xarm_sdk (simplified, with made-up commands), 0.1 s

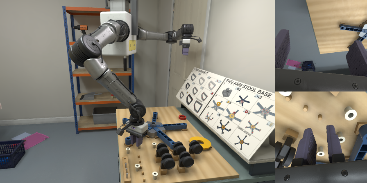R 238 -542 935, 0 1 -100, -91 41 0, 20. L 470 130 1311, 0 0 -100, 0 -100 0, 94. Base. Camera 383 -1243 1406, -19 94 -29, 98 20 1
right.set_servo_cartesian([238.4, -542.0, 934.7, 180.0, 0.5, -114.0])
right.set_gripper_position(185)
left.set_servo_cartesian([469.8, 130.0, 1311.5, 180.0, 0.0, 0.0])
left.set_gripper_position(850)
base.move(0.0, 0.0, 0.0)

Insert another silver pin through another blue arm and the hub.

right.set_servo_cartesian([222.9, -589.7, 923.7, 180.0, 0.3, -114.0])
left.set_servo_cartesian([469.8, 130.3, 1311.6, 180.0, 0.0, 0.0])
